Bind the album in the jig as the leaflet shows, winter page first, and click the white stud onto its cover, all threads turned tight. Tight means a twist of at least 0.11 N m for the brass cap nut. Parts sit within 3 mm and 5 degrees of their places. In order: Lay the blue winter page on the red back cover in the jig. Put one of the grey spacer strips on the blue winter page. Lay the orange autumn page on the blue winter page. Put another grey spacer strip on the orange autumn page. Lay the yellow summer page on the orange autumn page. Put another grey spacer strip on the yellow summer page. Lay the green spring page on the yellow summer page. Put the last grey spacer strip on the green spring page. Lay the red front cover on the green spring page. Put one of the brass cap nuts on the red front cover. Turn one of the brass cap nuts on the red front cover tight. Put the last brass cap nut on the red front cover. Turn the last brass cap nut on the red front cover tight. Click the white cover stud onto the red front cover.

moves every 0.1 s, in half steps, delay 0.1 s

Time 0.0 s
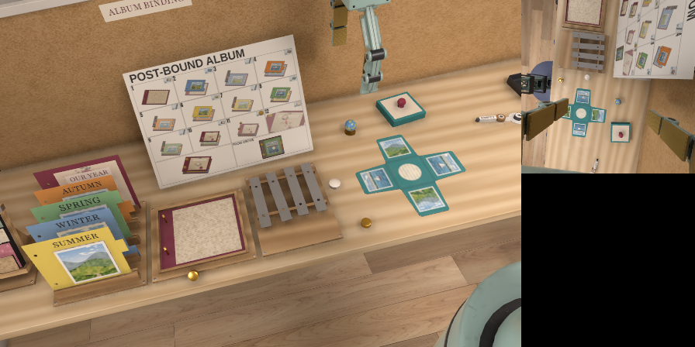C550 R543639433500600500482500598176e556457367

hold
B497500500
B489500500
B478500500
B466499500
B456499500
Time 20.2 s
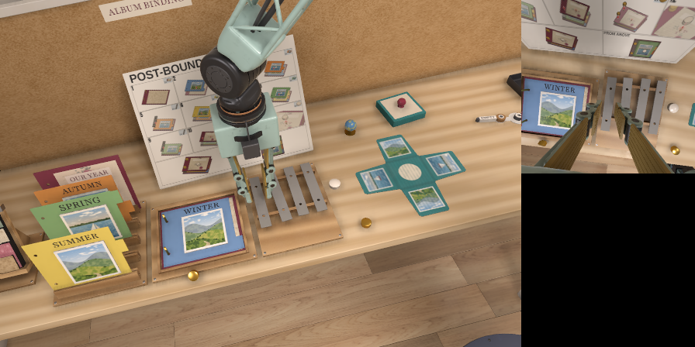C550 R484685390500600500598500519033e551513348

hold
R499506501
R499516501
R500526503
R501528501
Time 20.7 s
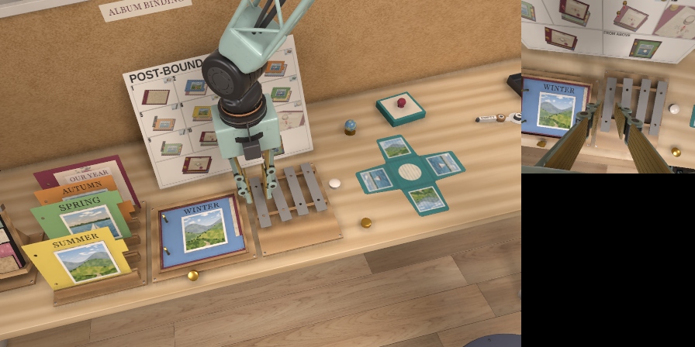C550 R484687390500600500598500519033e551514348

R501522501
R500514500
R500506500
hold
hold
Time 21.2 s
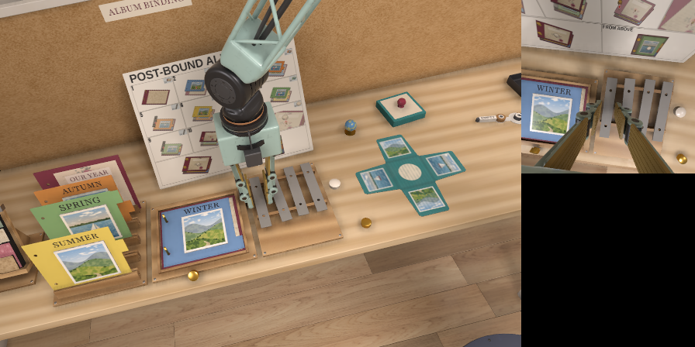C550 R484692390500600500598500519033e549517350

R500500500501500501488
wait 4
R500500500500500500495
hold
hold
R500492500
R497482497
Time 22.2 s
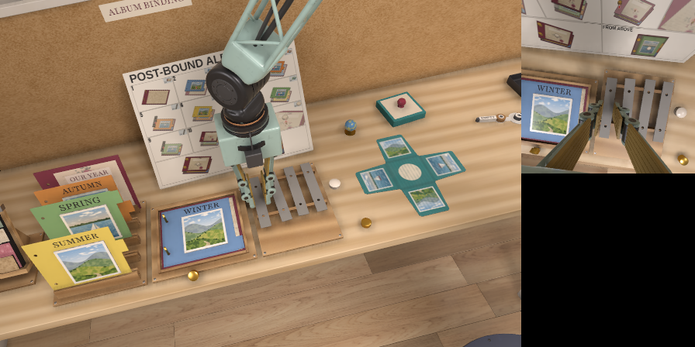C550 R484692390499600501598501519024e549516349

R482470492499500501500
R460464485498500504500
R432466475498498507500
R408474466498498510500
R395484460497500511500
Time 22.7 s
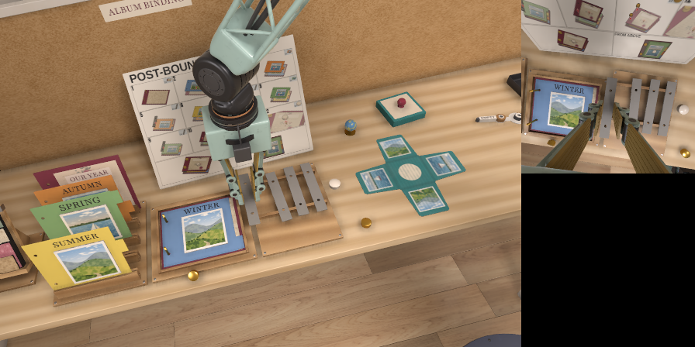C550 R476684387497600500598503519024e549514346

R389490457496500514500
R388496458496500517500
R388502458496500517500
R393510461496502517500
R402514462498502515500
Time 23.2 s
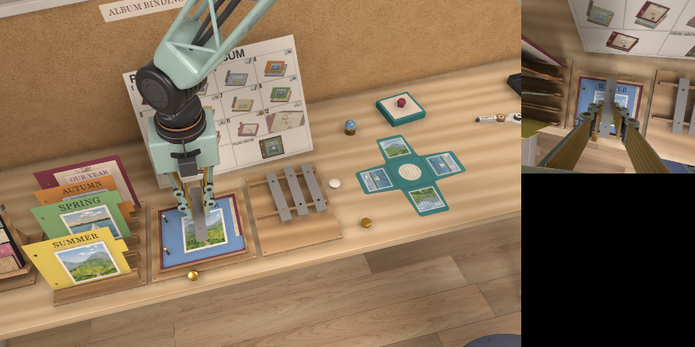C550 R448682377488599498597512519024e539521340

R427512472498500515500
R449510481
R476504492
R493504498
hold
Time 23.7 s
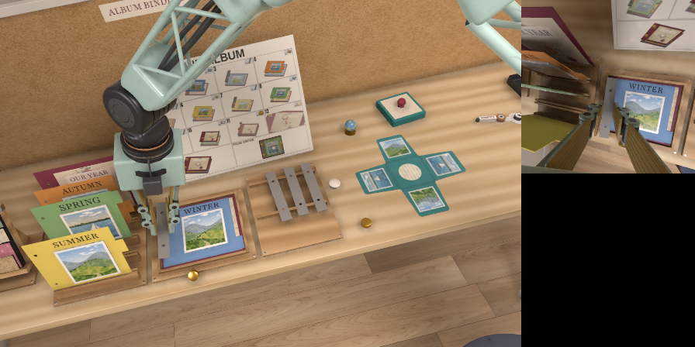C550 R431685370481598496596519519024e532528337

hold
hold
hold
R500502500
R501506501
R501512501501502501500
